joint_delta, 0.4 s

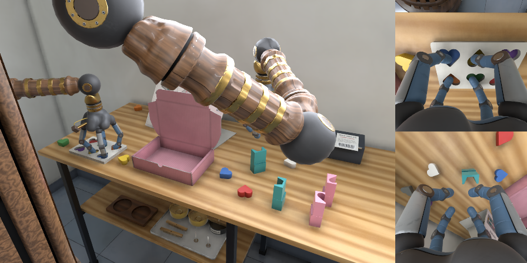R joints 60 52 -79 103 54 -106 -56, 650 -336 946, 0 0 -100, 0 100 0, 55, tips 0 -38 179, 37 0 179, 0 37 179, -37 0 179. L joints 81 56 -120 126 46 -89 10, 443 274 822, 0 0 -100, -72 70 0, 69, tips 0 45 179, 44 0 179, 0 -44 179, -44 0 179. Torso joints 428. Base. Camera -242 -589 1425, 76 44 -47, 48 -87 -4

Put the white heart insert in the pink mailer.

R500500500499500500500501t500500499i500500500m500500500r500500500 L500501502502501498501491t500495500i495500500m500505500r505500500 B500500500
